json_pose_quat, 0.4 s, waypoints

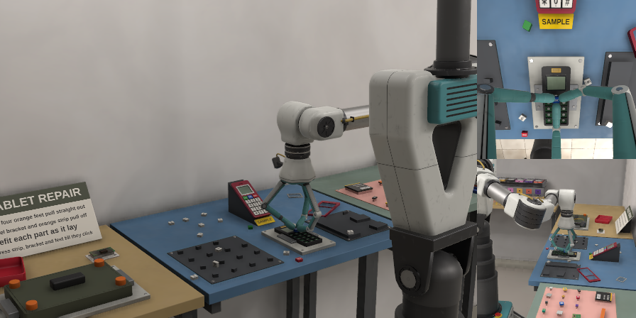R 455 -98 3, 0 -1 -100, -56 -83 1, 9, tips 0 -10 167, 10 6 168, -10 5 167. Base. Camera -651 942 608, 76 -59 -26, -62 -79 -1
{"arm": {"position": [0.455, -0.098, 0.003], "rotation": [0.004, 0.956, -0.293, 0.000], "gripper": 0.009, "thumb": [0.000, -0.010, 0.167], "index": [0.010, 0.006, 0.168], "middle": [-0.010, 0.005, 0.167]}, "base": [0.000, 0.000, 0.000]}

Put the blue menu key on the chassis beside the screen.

{"arm": {"position": [0.458, -0.098, -0.003], "gripper": 0.000, "thumb": [0.000, -0.008, 0.166], "index": [0.007, 0.005, 0.166], "middle": [-0.008, 0.005, 0.166]}}
